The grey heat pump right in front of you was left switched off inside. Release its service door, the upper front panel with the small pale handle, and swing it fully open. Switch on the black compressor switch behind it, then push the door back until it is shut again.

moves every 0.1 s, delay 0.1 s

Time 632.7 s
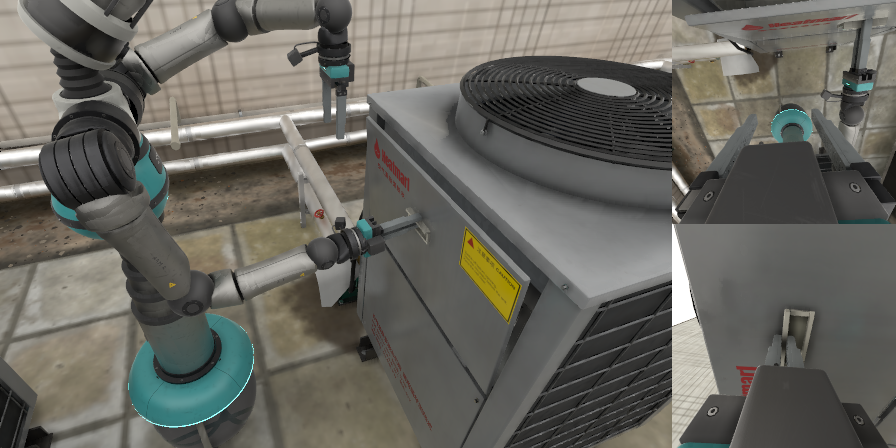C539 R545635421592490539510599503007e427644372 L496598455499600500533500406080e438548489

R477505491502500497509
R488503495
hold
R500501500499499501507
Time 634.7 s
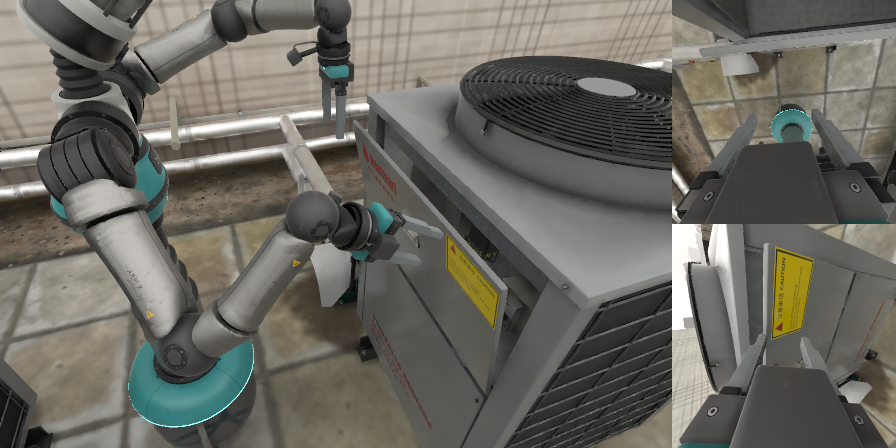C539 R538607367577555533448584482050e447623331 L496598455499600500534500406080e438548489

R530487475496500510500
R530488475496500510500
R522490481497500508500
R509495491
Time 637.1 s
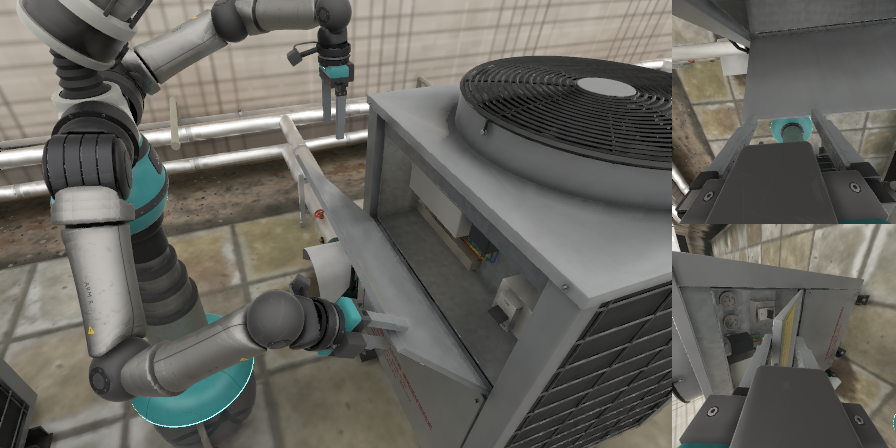C539 R521634342573560534443580480034e418632326 L496598455499600500533500406080e438548489

R468540489502499496500
R471541490502499496500
R474543491502499496500
R476545492502499496500
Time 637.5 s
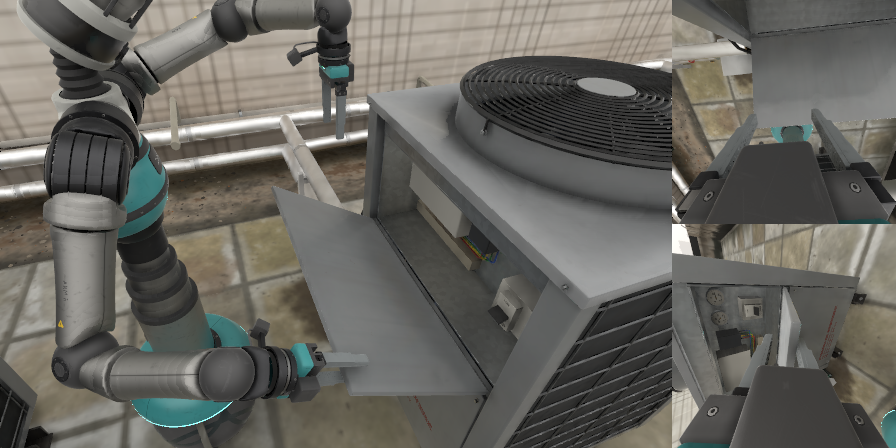C539 R507651337576554537449584482034e399637334 L496598455499600500534500406080e438548489

R479546493502499496500
R482547495501499496500
R486546496501499496500
R489542497501499497500
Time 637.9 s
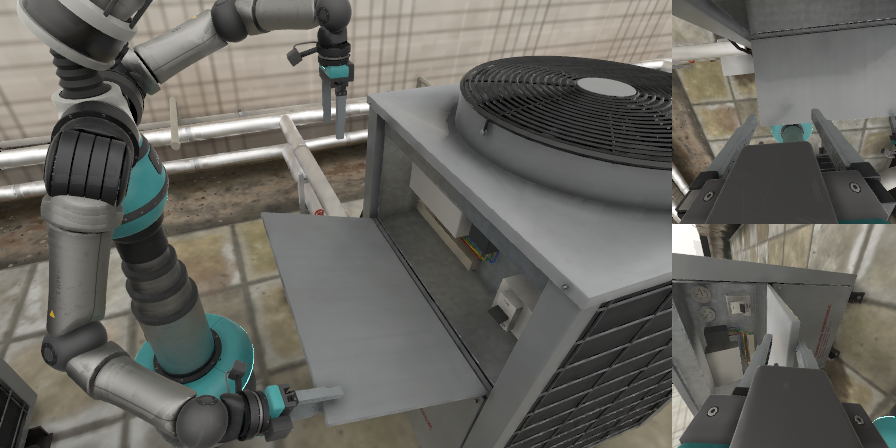C539 R498671334578548539454587484034e391639342 L496598455499600500534500406080e438548489

R492535498501500497500
R495527499501500498500
R497522500501499498500
R498518500500499499504
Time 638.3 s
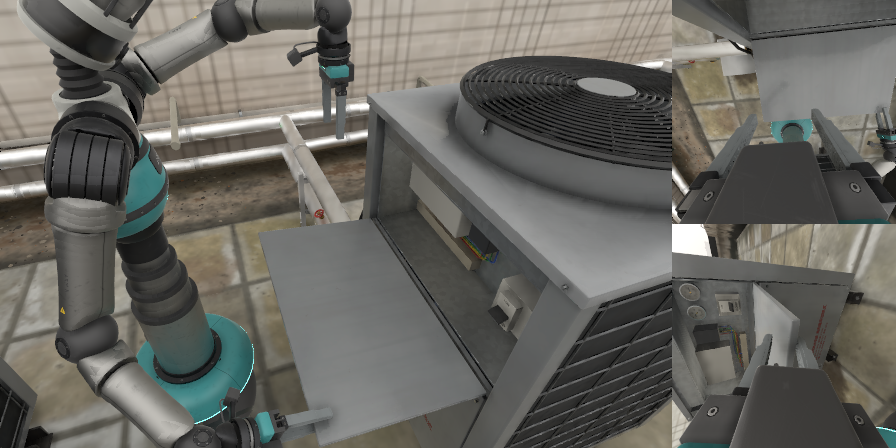C539 R495687333580544541458590486034e393641346 L496598455499600500533500406080e438548489

R497513499500500499500
R494508498
R486502496
R479494493
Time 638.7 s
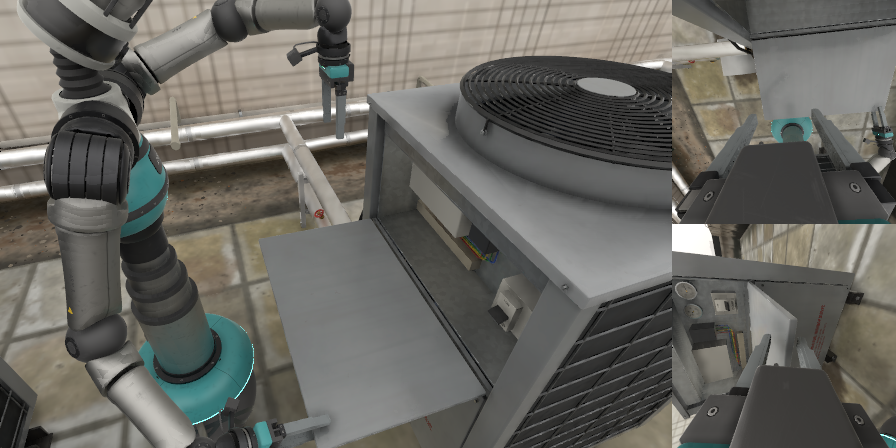C539 R493693332581541541461591486038e396642347 L496598455499600500534500406080e438548489

R475490491
R477490492
R486494495
hold
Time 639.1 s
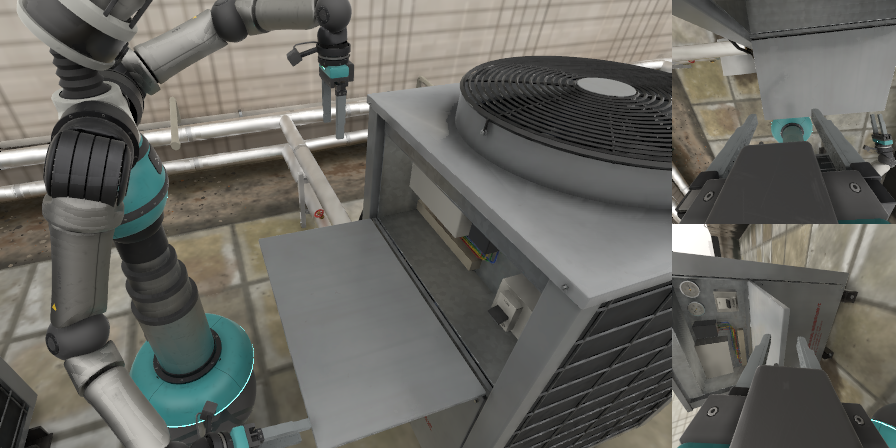C539 R484690329581542541460591486038e388640347 L496598455499600500534500406080e438548489

hold
hold
R502481501
R505464502500500500462
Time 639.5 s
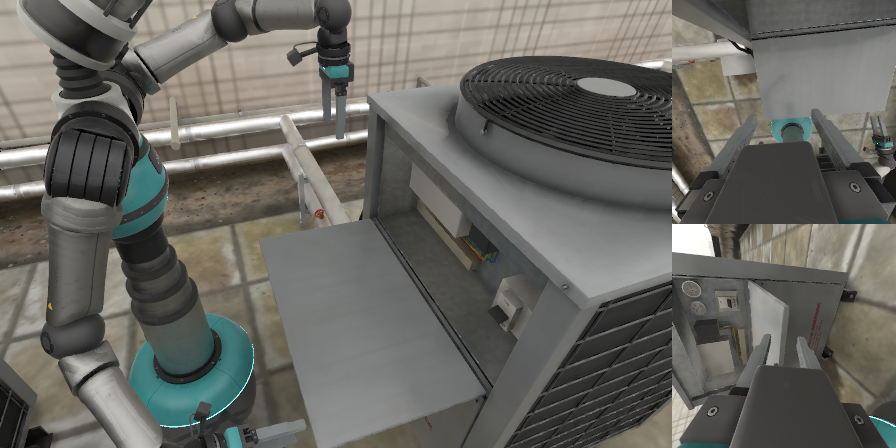C539 R483689328581542541460591486038e387640347 L496598455499600500533500406080e438548489

R514462507
R526469514500502499500
R537477520499503499500e514507507
R543485524498504499500e521510510
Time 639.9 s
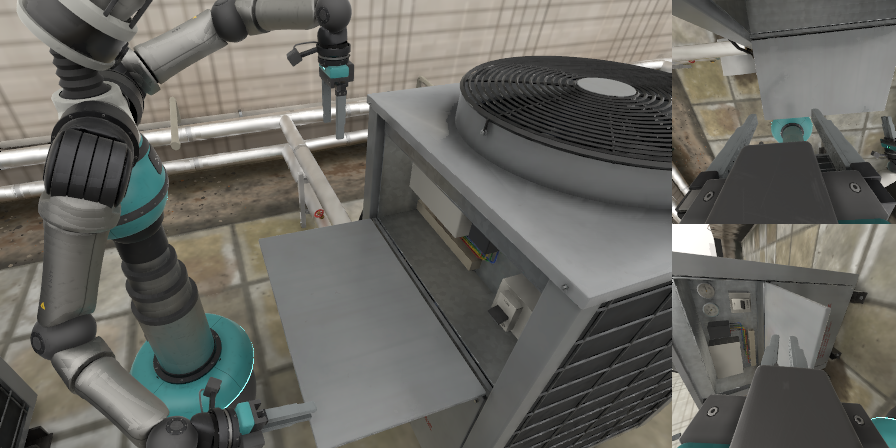C539 R491674333582542540460591486009e384638346 L496598455499600500534501406080e438548489

R546488525498504498500
R545488525499504498500
R545488525499504499500
R545488526498504499500
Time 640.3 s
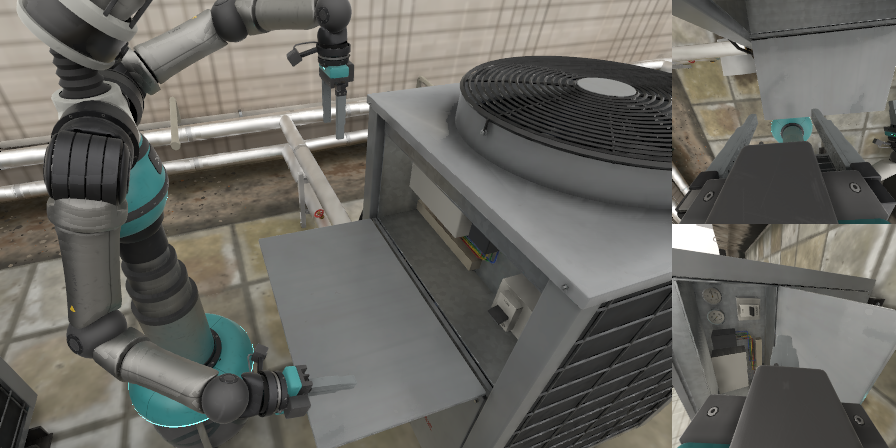C539 R510668344585541534461591487000e395643350 L496598455499600500533500406080e438548489

R545488526498504499500
R544489525499504499500
R544489525499504499500
R544489526498504499500
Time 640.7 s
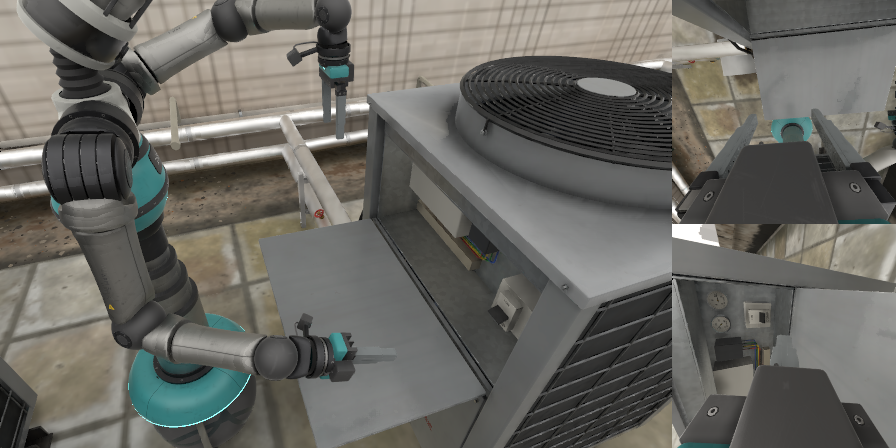C539 R529663354587540528462592487000e410645356 L496598455499600500534500406080e438548489

R544488526498504499500
R545488525498504499500
R544488525498503500500
R544488526499503500500
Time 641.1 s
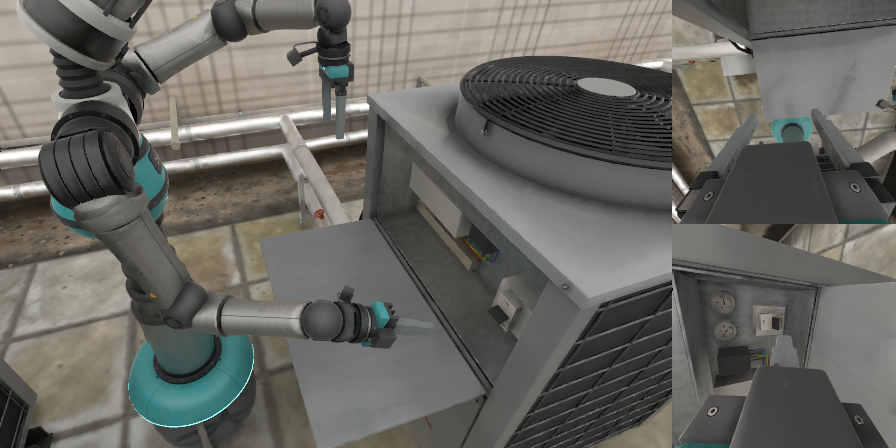C539 R549658365589540522462592487000e427644366 L496598455499600500534500406080e438548489

R544488526499504499500
R544489526498504499500
R544489526498504499500
R541489524498504499500
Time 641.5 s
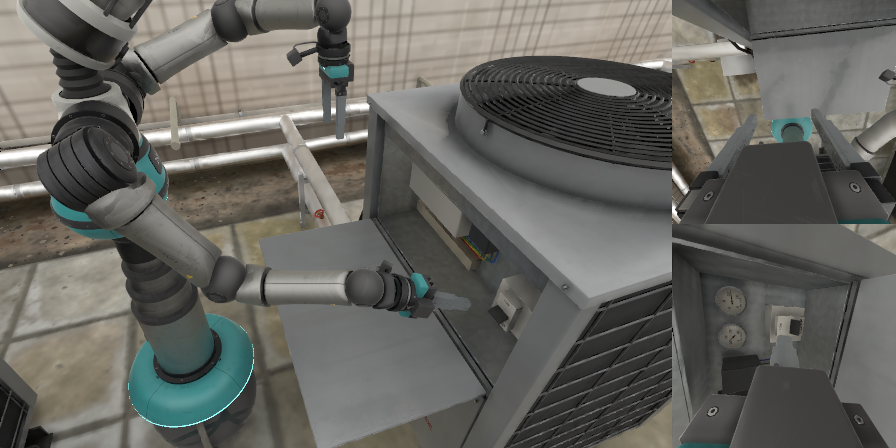C539 R568653376591539516463592487000e444637376 L496598455499600500534500406080e438548489

R525493515
R508498505
hold
hold
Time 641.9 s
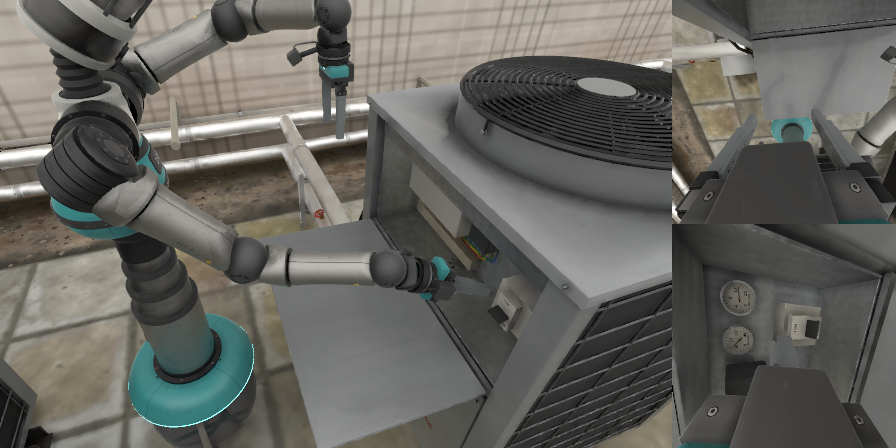C539 R577650381591539513463592487000e454629381 L495598455499600500534500406080e438548489

hold
R499502499
R500504499e500505502 L500499500e500502499
R500508500e500508502 Le500505497
R500511501e500512501 Le499506497
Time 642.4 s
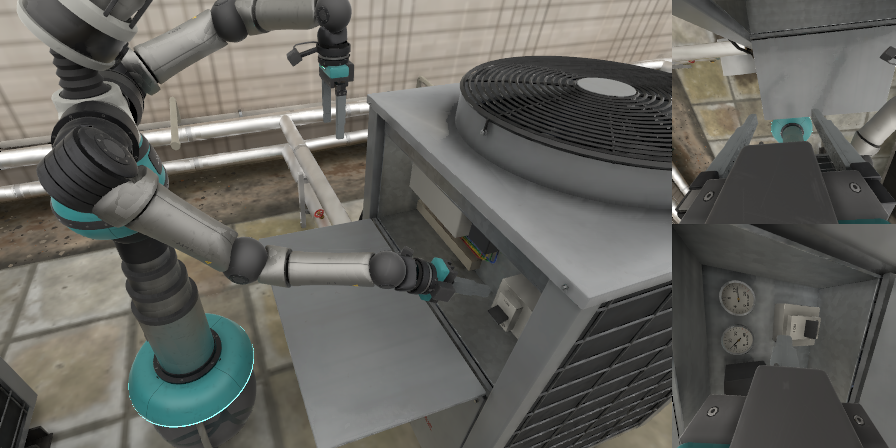C539 R577651381591538513463592487000e454630381 L496598455499600500534500406080e438548488

R500513500e500514500 Le499507496
R500516499e500517500 Le499509495
R500518500e500518500 Le499510494
R500519500e500520500 Le500511493
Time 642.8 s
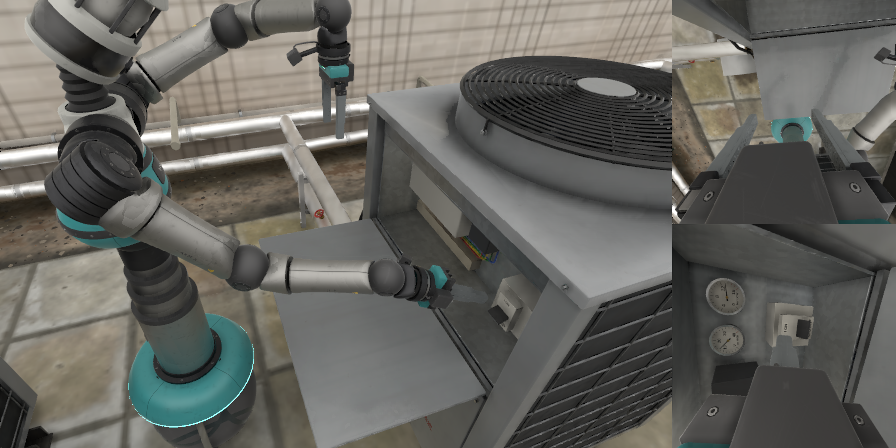C539 R577657381591539513463592487000e454636381 L496598455499600500534500406080e438552487

R500520500e500521500 Le500512492
R500521500e500521500 Le499512491
R500520500e500521500 Le500512491
R500520500e500520500 Le500512490
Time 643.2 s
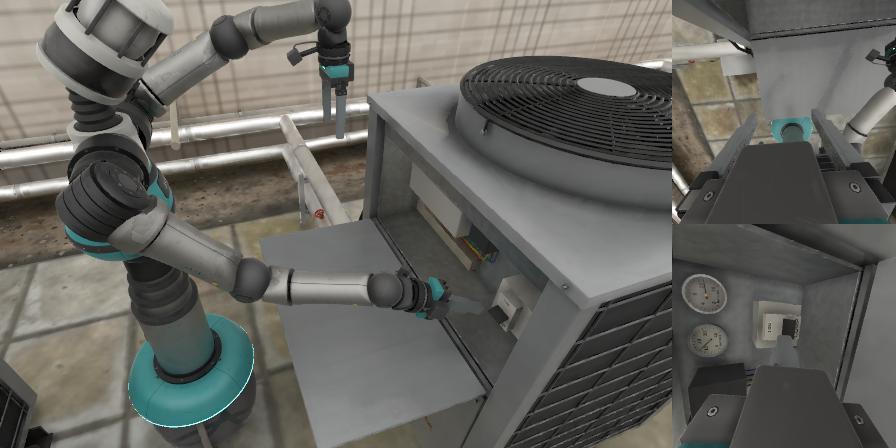C539 R577666381591539513463592487000e454645381 L496598455499600500533500406080e438557483

R500519500e500519500 Le500511490
R500518500e500518500 L500500500e500510490
R500515500e500516500 Le500509491
R500512500e500513500 L500501500e500508492
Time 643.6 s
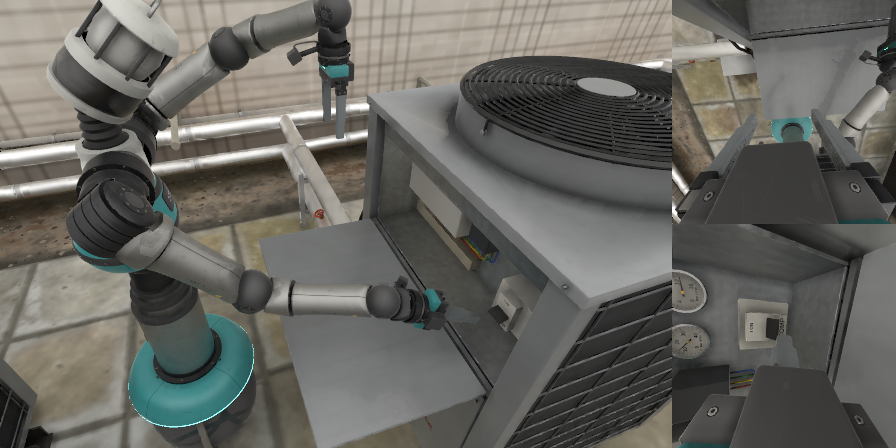C539 R577674381591539513463592487000e454653381 L496598455499600500534500406080e438562479

R500509500e500509500 Le500506494
R500507500e500506500
Re500503500 L500501500
hold
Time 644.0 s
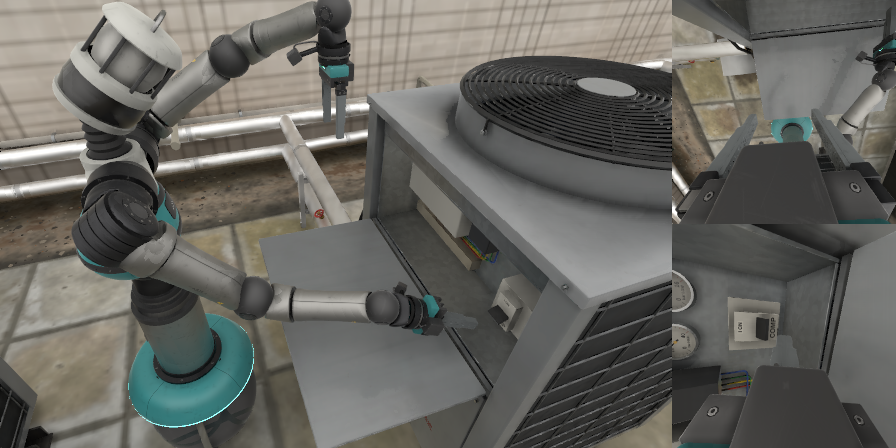C539 R577678381591539513463592487000e454658381 L496598455499600500534500406080e438564477

hold
R510502502
R521504503
R525505504
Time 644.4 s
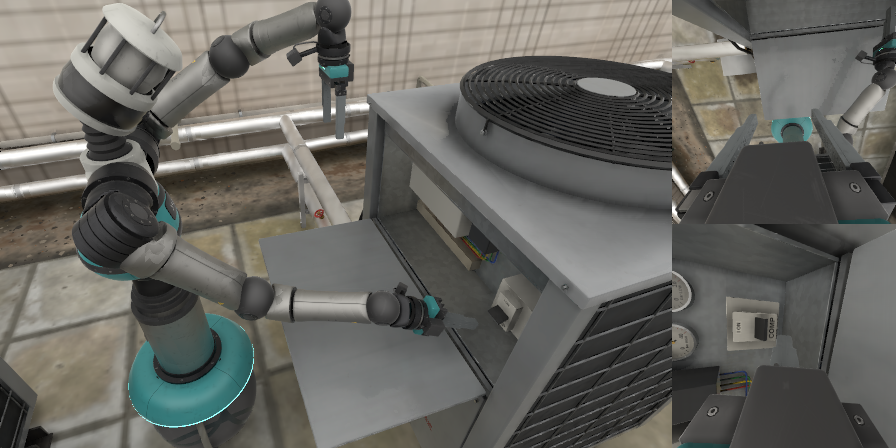C539 R578679382591539513463592487000e456657381 L496598455499600500533500406080e438564476

R523504504
R516499502
R508495501
R503493501
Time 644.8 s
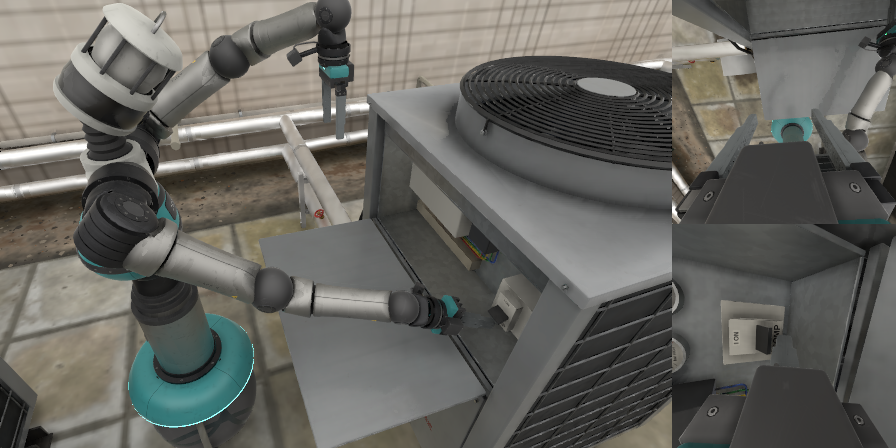C539 R588680383591538513463592487000e466647378 L496598455499600500534500406080e438564477

R500492500
R500490500
R501487500
R501485500
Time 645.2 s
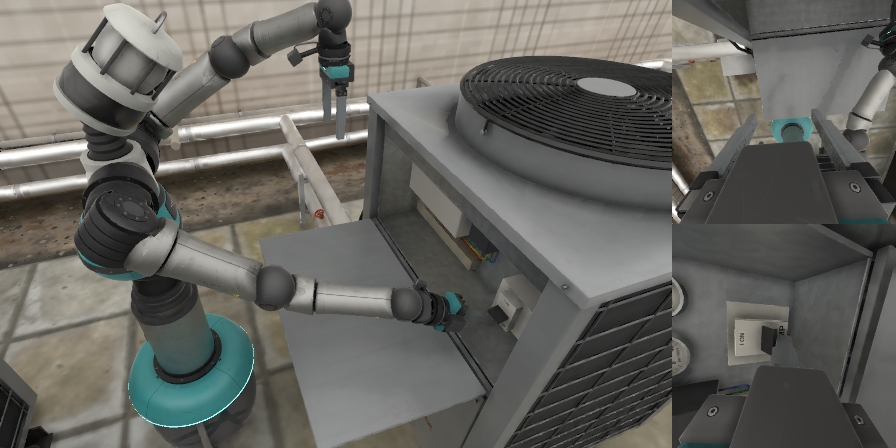C539 R588678383591540513462591487000e466646379 L496598455499600500534500406080e438564476

R502485500
R503490501 L500500500
R498497500
R486495496
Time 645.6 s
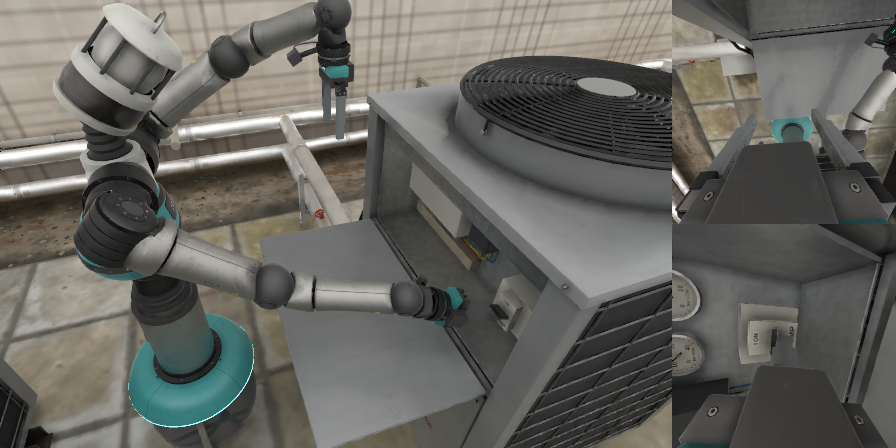C539 R588673383591539513462592487000e466647380 L496598455499600500533500406080e438564477

R470492491
R457495485500499500500
R453502480500498502500
R451505477501498503500
